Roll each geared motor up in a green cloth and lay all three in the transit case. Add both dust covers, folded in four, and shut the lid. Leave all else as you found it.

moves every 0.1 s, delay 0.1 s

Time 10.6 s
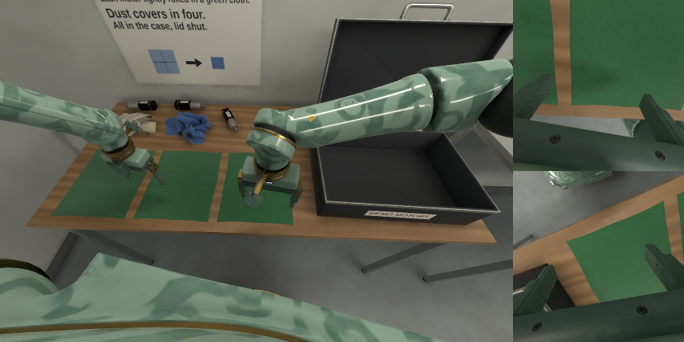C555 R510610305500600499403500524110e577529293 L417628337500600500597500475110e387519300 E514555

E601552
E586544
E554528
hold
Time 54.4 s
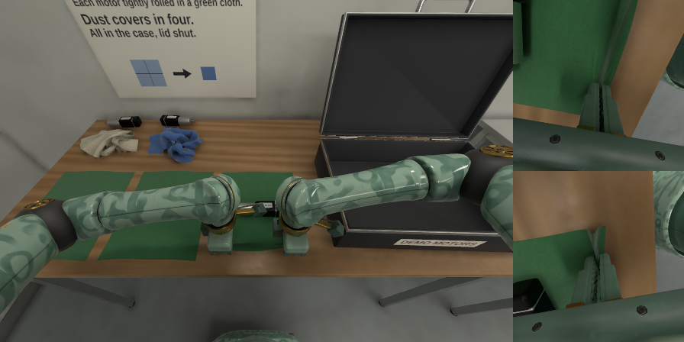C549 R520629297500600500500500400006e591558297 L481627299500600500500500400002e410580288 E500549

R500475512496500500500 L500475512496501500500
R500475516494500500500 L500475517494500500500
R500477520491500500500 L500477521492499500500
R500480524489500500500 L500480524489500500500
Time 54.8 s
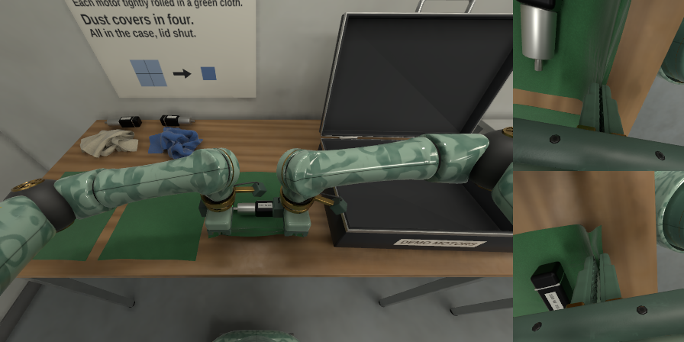C549 R520618303500600493500493400006e591551299 L481617305500600493499493400002e410572293 E500549

R500483527488500500500 L500484526488500500500
R500488528487500500500 L500489528487500500500e516489510
R500494525488500500500 L499493526488500500500e518493509
R500497515493500500500 L499496516493500500500
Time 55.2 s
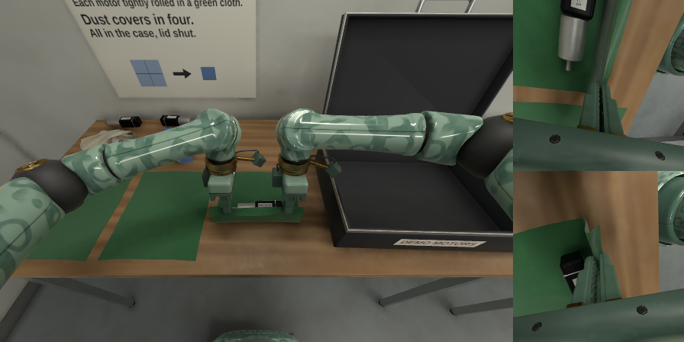C549 R520612315500597474500474403006e587547301 L481611316500597474499474403002e416565298 E500549

R500499505 L500499505
R500499499500500500500
hold
hold
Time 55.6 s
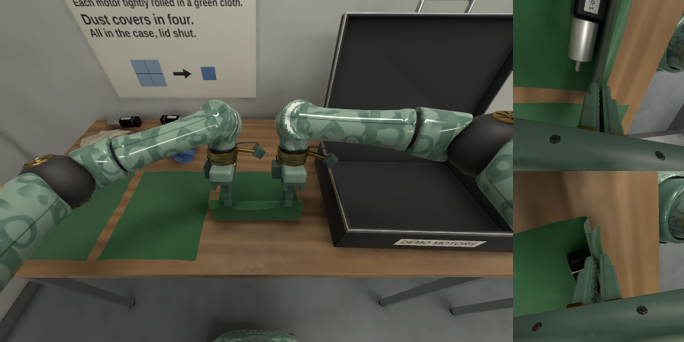C549 R520612317500595470500470405006e585547302 L481611319500596471499471404002e419564299 E500549

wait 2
L499500499
L499501499
R500500500
hold
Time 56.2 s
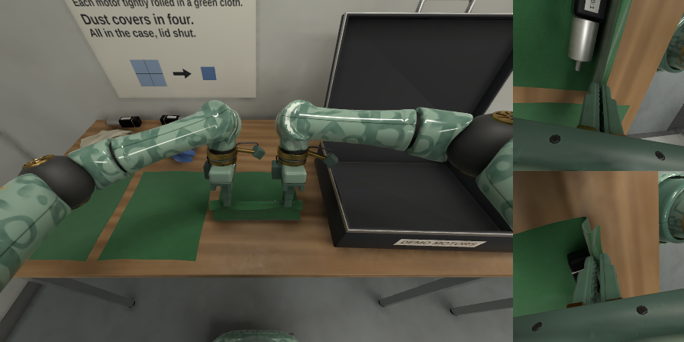C549 R520612317499595470500470405006e585547302 L481611319500596471499471404002e418564299 E500549

hold
hold
R501502510494500499500 L500501510493500501500
R501504520487500499500 L501503520486500501500
R501509523485500499500 L501508523485499501500
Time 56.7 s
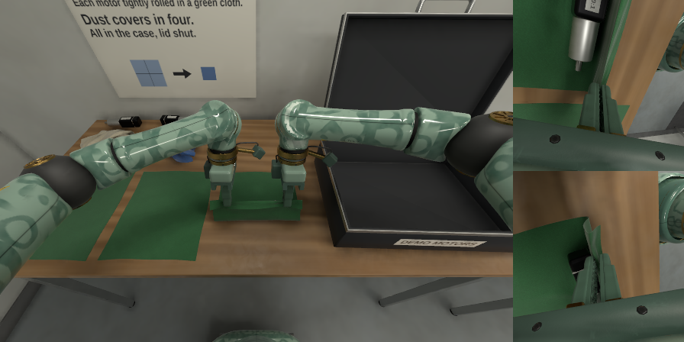C549 R520612319500594467500467406006e583547303 L481611321500594467499467406002e420564300 E500549

R500512518487500500500 L500512519487500500500
R500514513489500500500 L499513514489500500500
R500514509491500500500 L500513510490500500500
R500509505494500499500 L500509505
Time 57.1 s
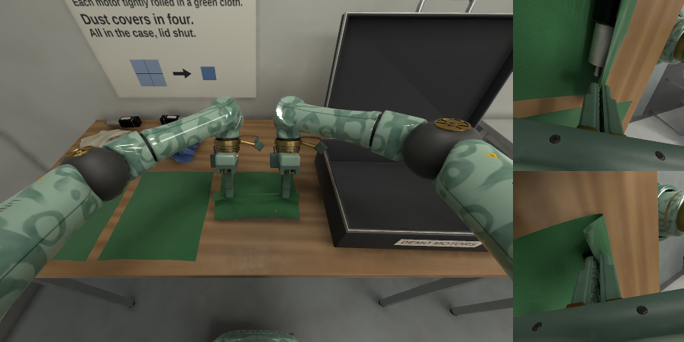C549 R521617327500585448500448415006e569552305 L481616329500585448500448415002e435562303 E500549

hold
R500499499501500500500
hold
R501500500 L500500500499500500500
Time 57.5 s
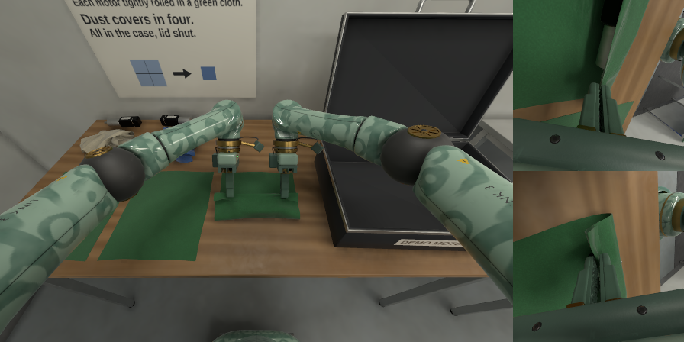C549 R520619328500583444499444417006e564554305 L481618330500583444500444417002e440563303 E500549

hold
hold
R500501500 L500501500
R500503501 L500503501
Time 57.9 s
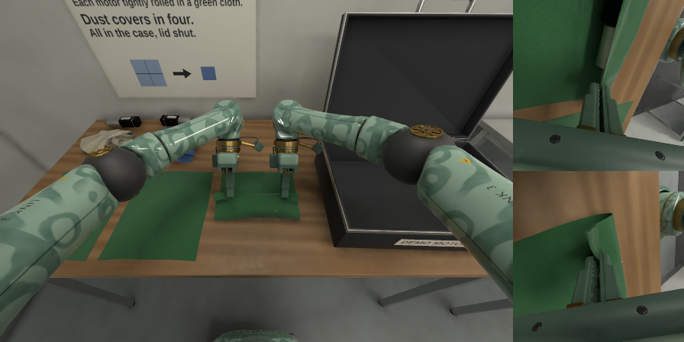C549 R521619328500583444499444417006e564554304 L482618330500582443500443418002e440563303 E500549

R500505502e495509499 L500505502501500500500
R500504502499500500500e494510498 L499505502
R500502501
hold
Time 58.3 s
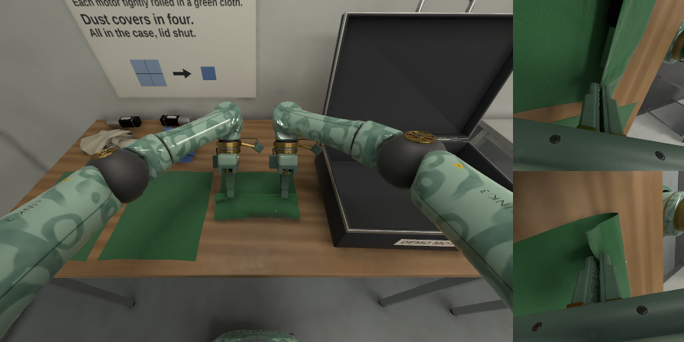C549 R520621329500582443500443418006e562557304 L481620331500583444500444417002e442563302 E500549

hold
R501501501501500500510 L500500500500500500510
R501502502502500500509 L500501501501500500513
R500501502502499500500 L501502502
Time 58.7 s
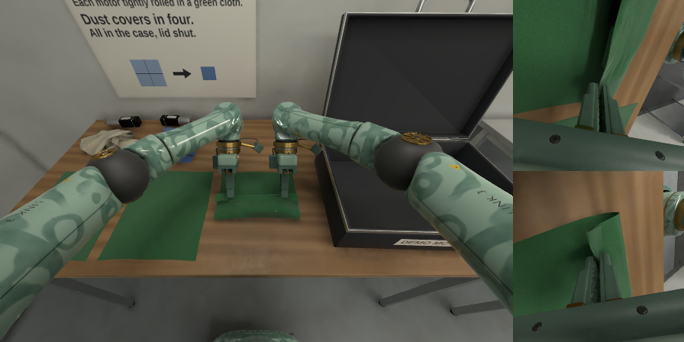C549 R521622330500582443500443418014e562557304 L481620331500583444500444417012e442564302 E500549

R500500502502499500503 L501501502502500500503
R500498504505500500500 L501498504505500500500
R500495507508501500504 L500494506507500500504
R500492508509500500500 L500492507509500500500
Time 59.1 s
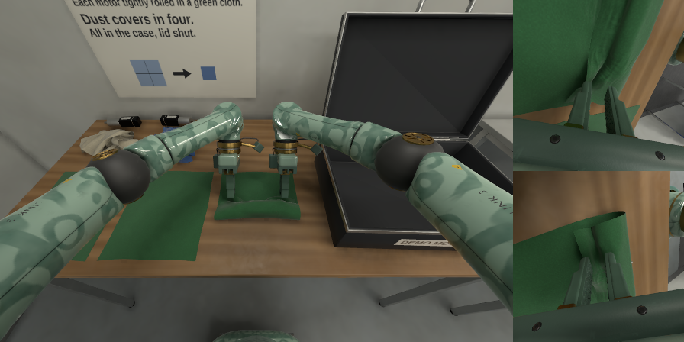C549 R521622331500585447500447415018e563557304 L482621333500585447500447415018e441564302 E500549

R499491506509500500500 L500492507510500500500
R500488503512500500500 L500489504512500500500
R500484499515500500500 L500484499514500500500
R500482496516500500500 L500482496516500500500
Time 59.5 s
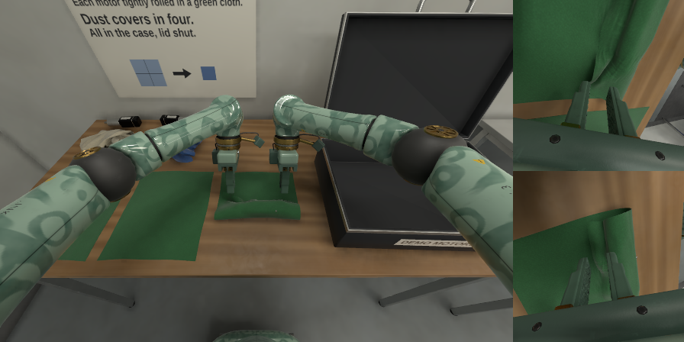C549 R521618334501592461500461408022e570553304 L482617335500592460500460408022e434563302 E500549

R500482496516500500500 L500483496516500500500
R500489498510500500500 L500489498510500500500
R500496499
hold
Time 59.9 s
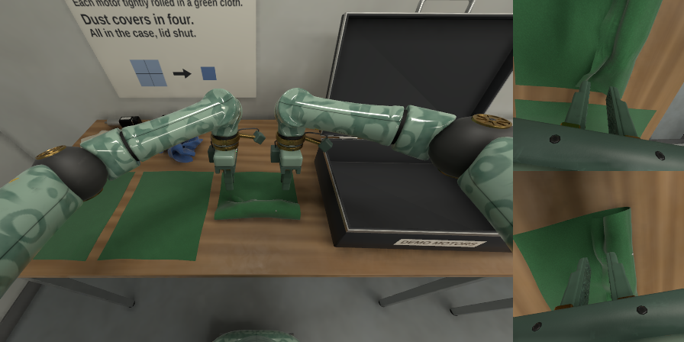C549 R521612333501598481500481402022e580548303 L482611334500598481500481402022e424561302 E500549

hold
R494501488503500501500 L490499498502501500500
R489503478507500501500 L479498498505501500500
R486504474508500500500 L474498497506500500500
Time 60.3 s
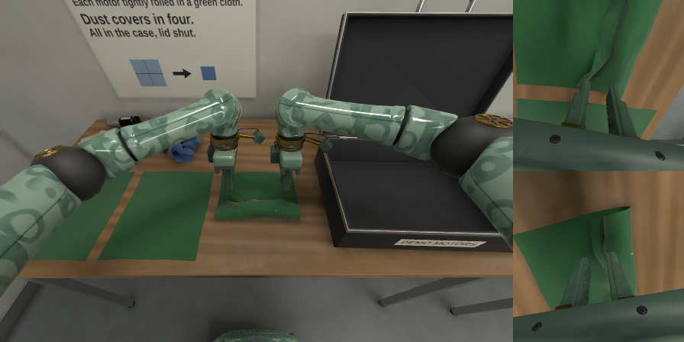C549 R520612331500598482500482402022e581549303 L480610334500598482500482402022e422561301 E500549

R486504474508500500500 L475498498506500500500e474506489
R487505474508500500500 L477498498506500499500
R487505475508500500500 L476498498506500500500
R485506478 L476498498506500500500
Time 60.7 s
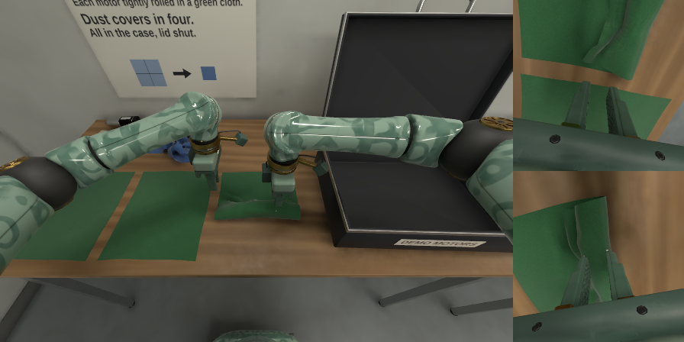C549 R514614320500600495500495400022e583549302 L470610334500600491499491400022e411563297 E500549

R484509480 L477499498506500500500
R484511481 L486499499
R485512483 L495499499
R491511491
